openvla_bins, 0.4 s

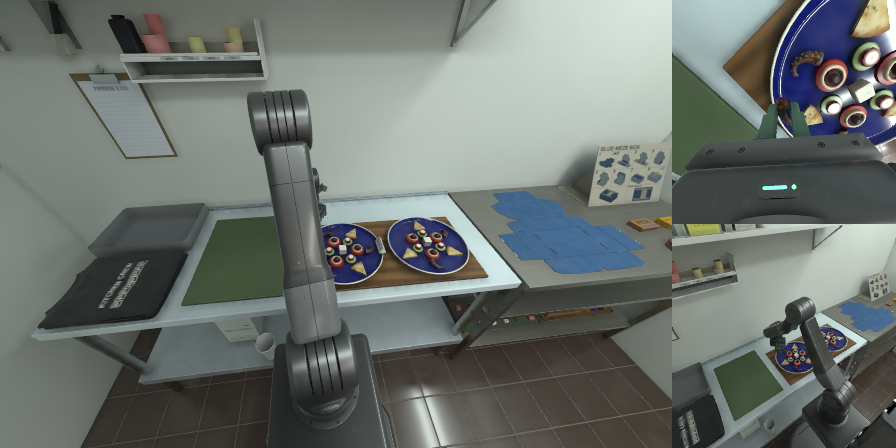R -96 16 911, -1 74 67, 90 30 -33, 18. Base. Head -7 42. Camera 718, 0 -74 -67

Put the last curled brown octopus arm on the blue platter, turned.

197 124 133 127 175 171 38 128 128 128 128 128
